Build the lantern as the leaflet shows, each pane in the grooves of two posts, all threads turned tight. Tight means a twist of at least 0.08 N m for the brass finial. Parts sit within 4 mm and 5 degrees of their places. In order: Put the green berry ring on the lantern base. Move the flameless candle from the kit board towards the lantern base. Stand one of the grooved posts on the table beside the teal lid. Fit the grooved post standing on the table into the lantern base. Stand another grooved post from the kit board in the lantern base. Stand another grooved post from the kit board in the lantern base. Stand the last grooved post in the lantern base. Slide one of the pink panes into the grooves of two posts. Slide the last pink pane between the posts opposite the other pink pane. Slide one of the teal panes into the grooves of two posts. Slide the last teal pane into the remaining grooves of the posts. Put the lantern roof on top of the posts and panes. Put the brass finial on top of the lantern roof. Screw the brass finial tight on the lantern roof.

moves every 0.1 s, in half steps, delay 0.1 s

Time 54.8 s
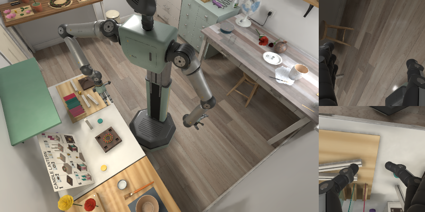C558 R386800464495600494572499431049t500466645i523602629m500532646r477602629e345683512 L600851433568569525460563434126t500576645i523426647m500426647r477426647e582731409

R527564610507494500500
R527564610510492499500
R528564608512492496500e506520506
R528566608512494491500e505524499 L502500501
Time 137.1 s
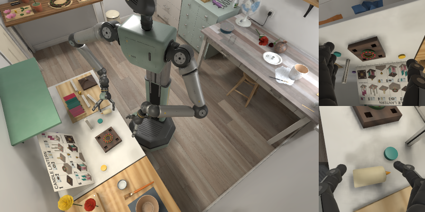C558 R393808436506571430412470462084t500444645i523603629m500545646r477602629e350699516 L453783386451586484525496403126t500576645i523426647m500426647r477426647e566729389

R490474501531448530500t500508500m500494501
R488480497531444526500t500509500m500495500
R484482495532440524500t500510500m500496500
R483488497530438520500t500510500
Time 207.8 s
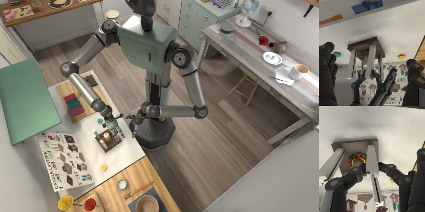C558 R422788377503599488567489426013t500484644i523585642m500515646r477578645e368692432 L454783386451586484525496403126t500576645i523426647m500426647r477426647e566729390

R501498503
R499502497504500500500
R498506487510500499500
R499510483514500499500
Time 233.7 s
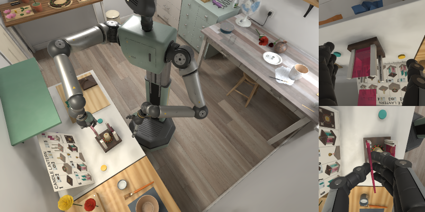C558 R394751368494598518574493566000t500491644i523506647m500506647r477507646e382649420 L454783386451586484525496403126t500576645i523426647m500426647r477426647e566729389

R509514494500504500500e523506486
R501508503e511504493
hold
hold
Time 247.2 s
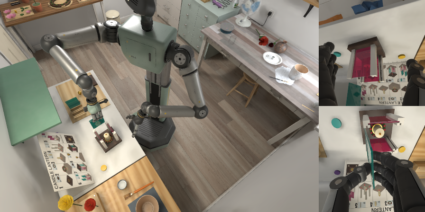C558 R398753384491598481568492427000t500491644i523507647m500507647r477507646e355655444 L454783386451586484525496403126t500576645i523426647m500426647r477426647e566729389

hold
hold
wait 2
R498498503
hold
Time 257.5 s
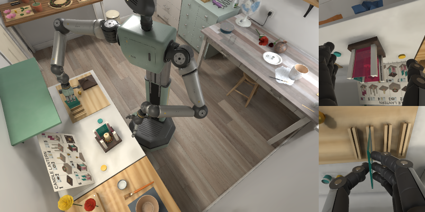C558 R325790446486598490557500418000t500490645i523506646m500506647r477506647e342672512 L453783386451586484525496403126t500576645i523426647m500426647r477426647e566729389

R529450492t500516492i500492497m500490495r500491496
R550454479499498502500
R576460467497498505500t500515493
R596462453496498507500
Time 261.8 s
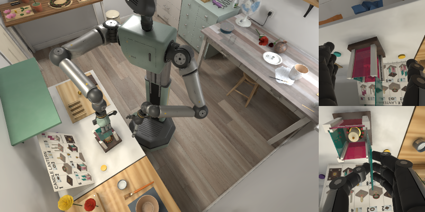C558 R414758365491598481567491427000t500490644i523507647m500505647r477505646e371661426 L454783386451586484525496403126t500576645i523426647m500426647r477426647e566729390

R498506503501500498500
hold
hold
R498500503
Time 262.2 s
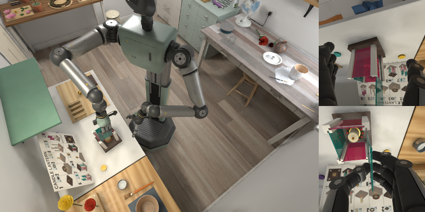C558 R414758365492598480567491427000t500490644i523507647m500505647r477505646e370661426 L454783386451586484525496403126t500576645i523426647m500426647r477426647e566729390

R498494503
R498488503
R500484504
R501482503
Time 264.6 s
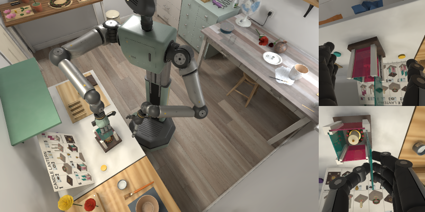C558 R414759365496599484568490427000t500490644i523506647m500505647r477505646e370662426 L454783386451586484525496403126t500576645i523426647m500426647r477426647e566729389

R501516503
R501536503
R501558503
R499576502t500514494i500490496
R501584503
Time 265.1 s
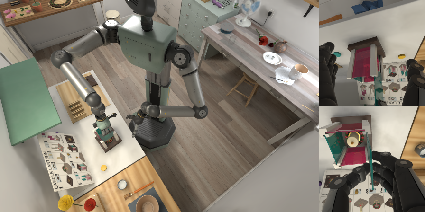C558 R414769365496599484568491427000t500490644i523506647m500505647r477505646e371669425 L454783386451586484525496403126t500576645i523426647m500426647r477426647e566729389

R501584503e518548490
R501570503
R501554505
R500534504
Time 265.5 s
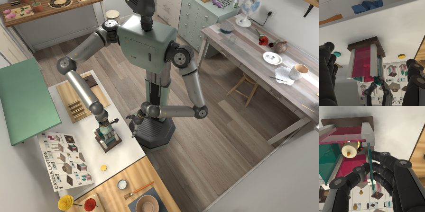C558 R414786365496599484568491427000t500490645i523505647m500505647r477505646e374678424 L453783386451586484525496403126t500576645i523426647m500426647r477426647e566729390

R501518503
hold
hold
hold
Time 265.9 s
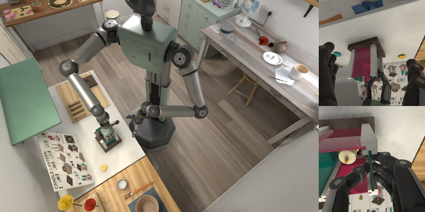C558 R414790365496599483568491427000t500490645i523505647m500505647r477505646e374680424 L454783386451586484525496403126t500576645i523426647m500426647r477426647e566729390

R501502503t500511495i500494497m500492497r500494498
Rt500504498i500498499m500497499r500498499
Rt500499500i500501500m500501500r500501500
hold
Rt500499500i500501500m500501500r500501500
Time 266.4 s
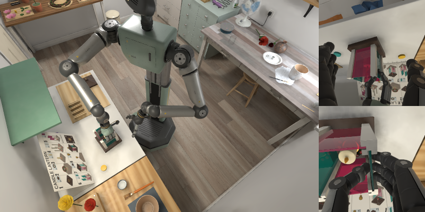C558 R414790365496599483568491427000t500489645i523507647m500507647r477507647e374680424 L454783386451586484525496403126t500576645i523426647m500426647r477426647e566729390

Rt500499500i500501500
Rt500497500i500503500m500503500r500503500
Rt500493500i500508500m500509500r500508500
Rt500490500i500510500m500511500r500510500
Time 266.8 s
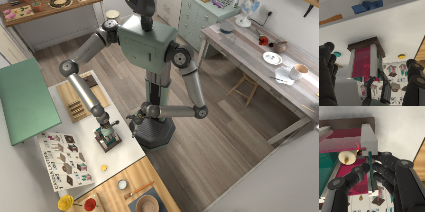C558 R414790365496599483568491427006t500486645i523510647m500510647r477510647e374680424 L454783386451586484525496403126t500576645i523426647m500426647r477426647e566729390

Rt500493500
Rt500497500m500505500
hold
R501496503
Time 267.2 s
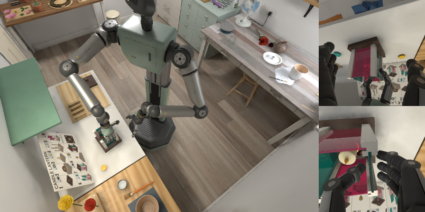C558 R414790365496599483568491427021t500480645i523517647m500518647r477517647e374680424 L454783386451586484525496403126t500576645i523426647m500426647r477426647e566729390

R500488504
R499476506
R499460509
R500448512
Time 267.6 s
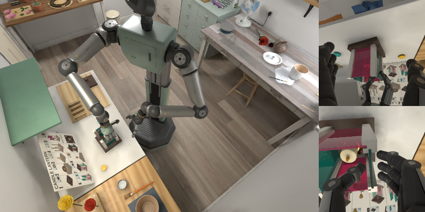C558 R414785366496599483568491427021t500480645i523518647m500518647r477518647e373678425 L454783386451586484525496403126t500576645i523426647m500426647r477426647e566729390

R501450510
R502464508e495476501
R501482505e502486497
hold
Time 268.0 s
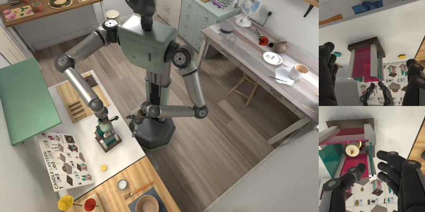C558 R414778367496599483568490427021t500480645i523518647m500518647r477518647e371673425 L454783386451586484525496403126t500576645i523426647m500426647r477426647e566729390

hold
hold
Ri500501500r500501500
Rt500493503i500513503m500508502r500513503
Rt500478505i500536504m500526504r500536504
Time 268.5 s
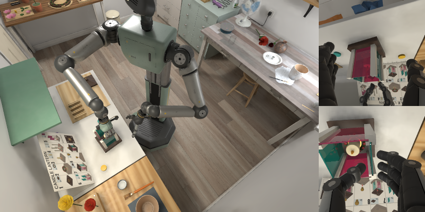C558 R414778367496599484568491427023t500479645i523520648m500519647r477520648e371673425 L454783386451586484525496403126t500576645i523426647m500426647r477426647e566729390

Rt500457503i500560496m500543502r500560496
Rt500450497i500564486m500545498r500564486
Rt500462495m500534495
Rt500478495i500523488r500524488
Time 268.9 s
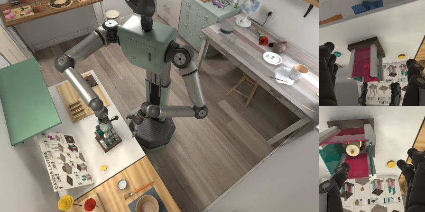C558 R414778367496599484568491427114t500434648i523586641m500566649r477586641e371673425 L454783386451586484525496403126t500576645i523426647m500426647r477426647e566729390

Rt500490497i500513491m500508498r500513491
Ri500511491r500511491
Rt500499499m500498500
R495494509500502500500t500504499m500494500
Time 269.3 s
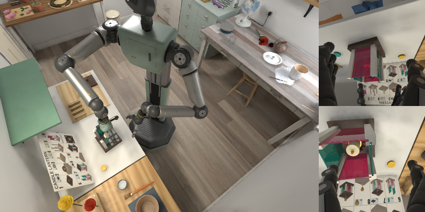C558 R414778367496599484568491427126t500426645i523600631m500574647r477601631e371673425 L454783386451586484525496403126t500576645i523426647m500426647r477426647e566729390

R489488519500504500500t500508500m500491500
R475484541500508500500t500510500m500490500
R461484563498514499500t500511500m500489500
R447488587497522498500t500509500m500489500
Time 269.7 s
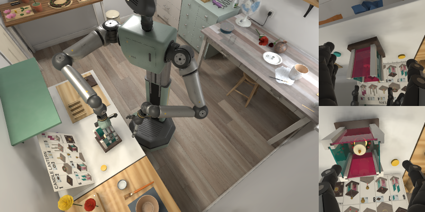C558 R410775375495599483563490423108t500436645i523602629m500561647r477603629e364671431 L454783386451586484525496403126t500576645i523426647m500426647r477426647e566729390

R435492603494528499500t500507500m500489500e429494586
R432498611491532499500t500506500m500489500e428496599
R431502617488536500500t500506500m500489500e430502614
R430508619486540501500t500507499m500489499e438512629
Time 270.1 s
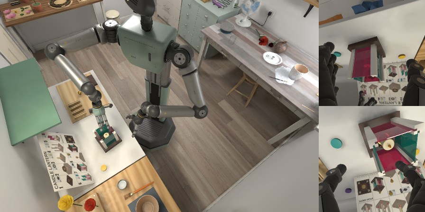C558 R395775399492597478543484411088t500443646i523602629m500548647r477603629e349671453 L453783386451586484525496403126t500576645i523426647m500426647r477426647e566729390

R433510618486542501500t500508499m500489500e450514636
R436514616490542501500t500508499m500489500e464514632
R434516619493546500500t500509500m500489500e477508638
R436518616497548501500t500509500m500495500
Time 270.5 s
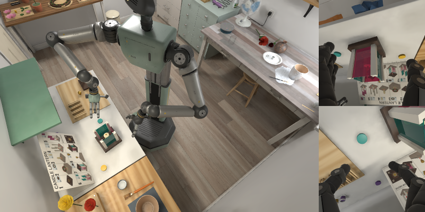C558 R380778424484595474513476404067t500452645i523602629m500536647r477603629e340673484 L453783386451586484525496403126t500576645i523426647m500426647r477426647e566729389

R438520617500550500500t500509500m500495500
R439520615503548499500t500509500
R440520618504548500500t500510500
R441520616507548500500t500501500m500497500
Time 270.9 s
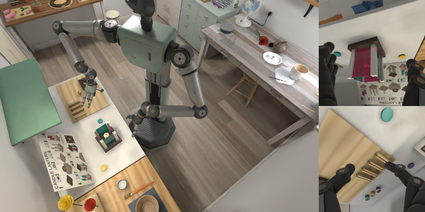C558 R365783453475596485472478407051t500463645i523602629m500531647r477603629e342673513 L453783386451586484525496403126t500576645i523426647m500426647r477426647e566729389

R442522614512548500500t500506499i500498502m500489498r500497503
R443522613517548499500t500502500i500501500m500501500r500500501
R441522616522548499500t500501500m500501500
R439522615524544498500t500503500m500505501
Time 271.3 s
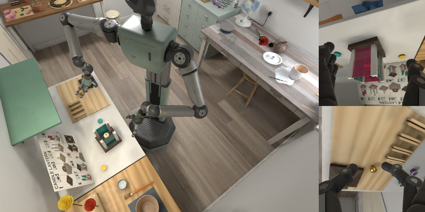C558 R354787475474597503444487418046t500465645i523603629m500528646r477602630e348671528 L453783386451586484525496403126t500576645i523426647m500426647r477426647e565729389

R441524616526540500500
R445524614522536502500r500502498
R449522607520532503500m500501500
R455522592514526504500
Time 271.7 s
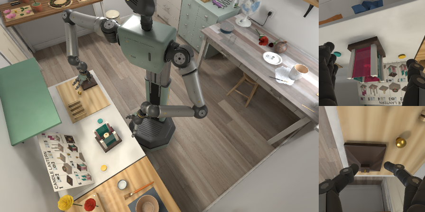C558 R341793501478594525423500436046t500467645i523603629m500530647r477601631e350670533 L453783386451586484525496403126t500576645i523426647m500426647r477426647e565729389

R466522571507518504500
R480518544503510502500
R488512523502504504500
R496504510
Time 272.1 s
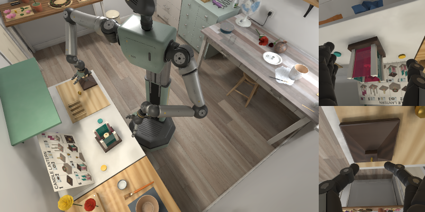C558 R336797512479593531418500443046t500467645i523603629m500531647r477601631e350670534 L453783386451586484525496403126t500576645i523426647m500426647r477426647e565729389

R502500504500500500500
hold
hold
hold
hold
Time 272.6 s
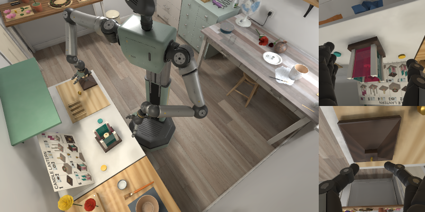C558 R336797512479593531418500443046t500467645i523603629m500531647r477601631e351670534 L453783386451586484525496403126t500576645i523426647m500426647r477426647e565729389

R503498499
R505498499
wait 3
R501506503
R499514506
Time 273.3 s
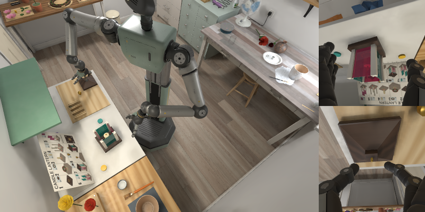C558 R336798512479593531418500443046t500467645i523603629m500531647r477601631e350670534 L453783386451586484525496403126t500576645i523426647m500426647r477426647e565729389

R494526513
R492536516
R494536513
R496530510
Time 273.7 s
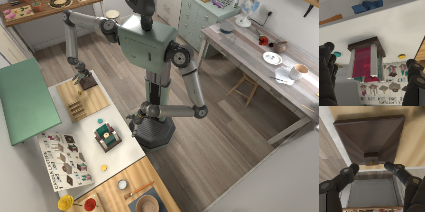C558 R334805515479593531418500443046t500467645i523603629m500531647r477601631e348672529 L453783386451586484525496403126t500576645i523426647m500426647r477426647e565729389

R500520507
R501512503
hold
R503500502
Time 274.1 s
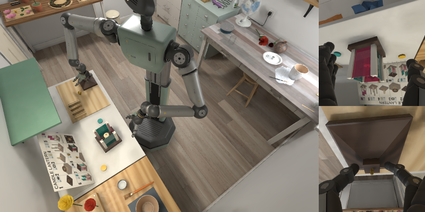C558 R333809515479593531418500443046t500467645i523603629m500531647r477601631e347673527 L453783386451586484525496403126t500576645i523426647m500426647r477426647e565729389

hold
hold
R502498501t500501500m500498500r500502498
Rt500505500m500495500
hold
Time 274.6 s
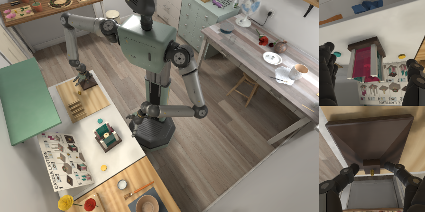C558 R334809516479593531418500443044t500468645i523603629m500529647r477601631e347673527 L453783386451586484525496403126t500576645i523426647m500426647r477426647e565729389

Rt500505500m500495500r500502498
Rt500505500m500495500
Rt500505500m500495500
Rt500505500m500495500
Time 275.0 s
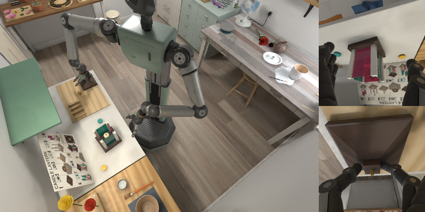C558 R334809516479593531418500443032t500473645i523603629m500523647r477600631e347673527 L453783386451586484525496403126t500576645i523426647m500426647r477426647e565729389

Rt500505500m500495500
Rt500505500m500495500
Rt500504499i500499501m500493498r500502498
Rt500513495i500496503m500478491r500499500
Rt500522490i500494505m500466482r500497503
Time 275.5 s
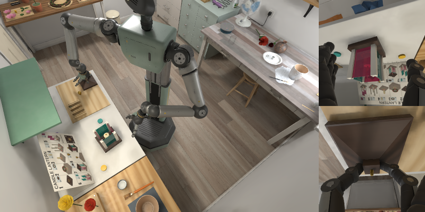C558 R334809515479593531418500443026t500477645i523602630m500520647r477599632e347673527 L453783386451586484525496403126t500576645i523426647m500426647r477426647e565729389

Rt500525488i500494505m500462479r500494504
R502490501t500526488i500494505r500494504
R503480499500498500500t500525489i500494505r500494504
R509468489500496500500i500493505r500493504
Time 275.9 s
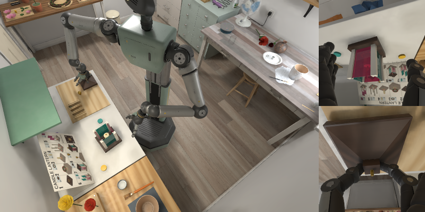C558 R333807515479593531418500443023t500479644i523595636m500520646r477592637e348673529 L453783386451586484525496403126t500576645i523426647m500426647r477426647e565729389

R518460474498494499500i500493505r500493504
R532456452498488496500i500494504r500493504
R545456429496482495500i500494504r500493504
R557458411496476495500i500496502r500493504
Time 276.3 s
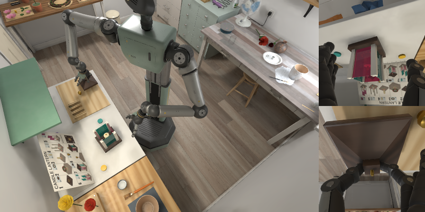C558 R340798505478594527423501436023t500479644i523588641m500520646r477584642e349671531 L453783386451586484525496403126t500576645i523426647m500426647r477426647e566729389

R561460399494470494500
R563458393493466493500
R559458395493464493500i500497502r500497501
R560458394493460493500
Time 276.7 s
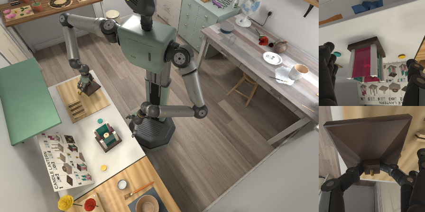C558 R352790482477596516441500419023t500479644i523585642m500520646r477579645e345673522 L453783386451586484525496403126t500576645i523426647m500426647r477426647e565729389

R559456391491456495500
R559456391492454498500i500499500
R558454390494452499500
R555454391496452500500
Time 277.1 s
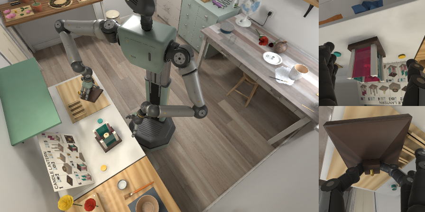C558 R364781457477597503472496404023t500479644i523582644m500520646r477577645e341676505 L453783386451586484525496403126t500576645i523426647m500426647r477426647e565729389

R555456391495452501500i500498501e493496385
R557456387493452503500e501470365
R557456387494452506500e513446351
R557458387498454508500e525436347
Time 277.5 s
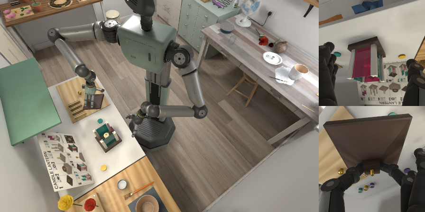C558 R376772433475596491508492401023t500479644i523580644m500519646r477577645e341671478 L453783386451586484525496403126t500576645i523426647m500426647r477426647e565729389

R556462389499456509500e539446360 Le499498497
R561468389499456509500e553452366
R561474392502460508500e559464384
R563478389499462509500e569474390
